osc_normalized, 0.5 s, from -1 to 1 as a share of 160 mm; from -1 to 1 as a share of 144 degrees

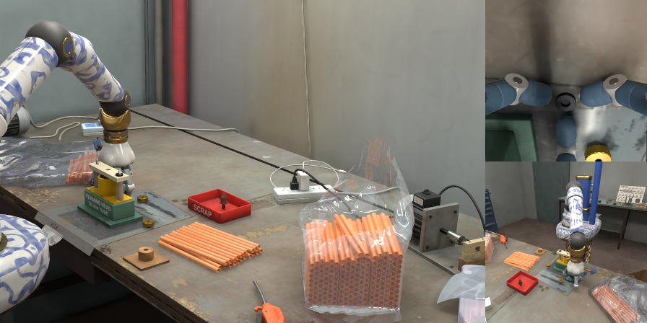R 556 290 1, -1 0 -100, 87 -49 0, 27, tips 0 -22 133, 18 11 133, -18 11 133. Base. Camera -387 -1312 718, 61 72 -32, 77 -64 2

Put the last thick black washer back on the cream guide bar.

[0.000, 0.001, -0.019, 0.000, 0.000, 0.000, 0.74, 0.000, 0.033, 0.002, -0.028, -0.011, 0.002, 0.023, -0.009, 0.002, 0.000, 0.000, 0.000]
